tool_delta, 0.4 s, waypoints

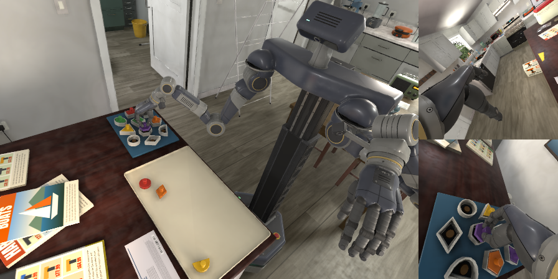R -231 754 907, 0 100 0, -99 0 -15, 8, tips 15 34 124, 24 57 125, 6 57 125, -10 43 56, -22 42 51. L 319 412 227, -22 91 -36, 47 42 78, 96, tips 15 12 123, 21 -106 124, 4 -106 125, -13 -107 122, -28 -104 102. Base. Camera 821, 8 67 74, 99 -12 0

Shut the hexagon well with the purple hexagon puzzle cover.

R501500500500500500492t501519493i498491496m499491496r500500500l500500500 L500500500 B500500500
